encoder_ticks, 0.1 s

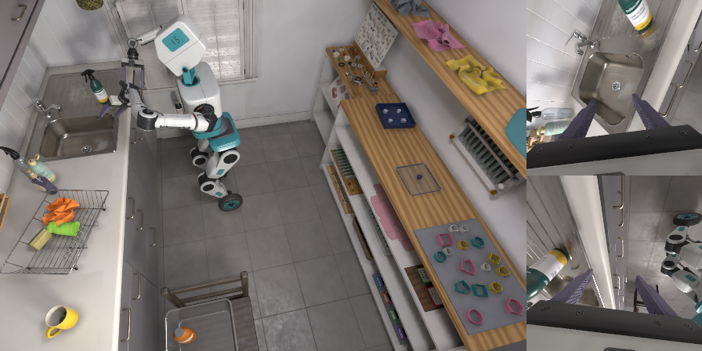R joints 19 110 -25 107 -45 60 -74, 410 -395 118, 30 45 -84, -93 33 -15, 100. L joints 116 9 -102 98 69 -65 26, 556 -84 187, 68 -24 -70, -72 -38 -57, 84. Torso joints 315. Base. Camera 190 1360 1408, -22 -51 -83, -94 35 4
2264,3300,1769,3266,1536,2733,1201,100,3364,2152,892,3158,2832,1311,2343,84,315,0,0,2048

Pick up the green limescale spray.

2303,3231,1708,3175,1605,2697,1176,100,3355,2151,870,3184,2737,1371,2304,84,315,0,0,2048
